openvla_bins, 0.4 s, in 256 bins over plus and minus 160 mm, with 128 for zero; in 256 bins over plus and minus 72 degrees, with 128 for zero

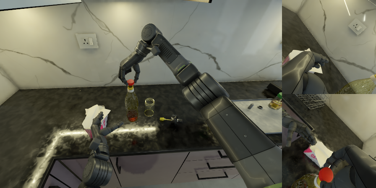R -53 -62 572, 0 77 64, -97 16 -20, 26, tips 15 24 124, 23 65 126, 6 65 125, -10 43 56, -22 42 51. L -143 116 554, 45 -46 76, 89 29 -35, 96, tips 15 12 123, 21 -106 124, 4 -106 126, -13 -107 122, -28 -104 103. Base. Head -3 40. Camera 624, 0 -77 -64

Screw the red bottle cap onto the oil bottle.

128 128 128 128 128 128 29 128 128 128 128 128 128 128 128 128 128 128 128 128 128 128 128 128 128 128 128 128 255 128 128 128 128 128 128 128 128 128 128 128 128 128 128 128 128 128 128 128 128
